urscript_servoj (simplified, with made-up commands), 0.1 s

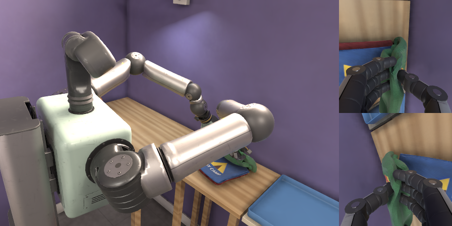R joints 111 17 -119 88 -53 -14 -16, 722 -64 148, 60 6 -80, -80 6 -60, 5, tips 0 -10 143, 23 5 145, 0 13 147, -23 8 146. L joints 110 21 -119 88 -51 -13 -22, 727 85 146, 59 -8 -80, 81 3 59, 6, tips 0 11 143, 23 -8 145, 0 -13 146, -23 -10 145. Torso joints 673. Base. Camera -129 -661 788, 54 73 -43, 82 -57 6
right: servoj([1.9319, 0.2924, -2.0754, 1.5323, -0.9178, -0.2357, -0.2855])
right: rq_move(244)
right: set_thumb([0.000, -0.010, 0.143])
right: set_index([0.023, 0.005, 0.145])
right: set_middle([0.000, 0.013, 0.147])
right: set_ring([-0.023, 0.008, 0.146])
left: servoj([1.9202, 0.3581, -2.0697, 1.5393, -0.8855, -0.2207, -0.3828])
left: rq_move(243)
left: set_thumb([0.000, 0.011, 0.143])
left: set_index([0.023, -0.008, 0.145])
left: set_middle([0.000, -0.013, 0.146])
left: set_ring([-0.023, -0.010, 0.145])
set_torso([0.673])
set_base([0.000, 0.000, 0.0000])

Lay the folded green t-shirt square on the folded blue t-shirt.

right: servoj([1.9258, 0.2977, -2.0791, 1.5606, -0.9121, -0.2703, -0.2702])
right: rq_move(255)
right: set_thumb([0.000, -0.001, 0.140])
right: set_index([0.023, 0.004, 0.144])
right: set_middle([0.000, 0.005, 0.144])
right: set_ring([-0.023, 0.005, 0.144])
left: servoj([1.9129, 0.3694, -2.0748, 1.5700, -0.8746, -0.2578, -0.3727])
left: rq_move(255)
left: set_thumb([0.000, 0.003, 0.139])
left: set_index([0.023, -0.006, 0.144])
left: set_middle([0.000, -0.007, 0.144])
left: set_ring([-0.023, -0.007, 0.144])
set_base([0.000, 0.000, -0.0004])
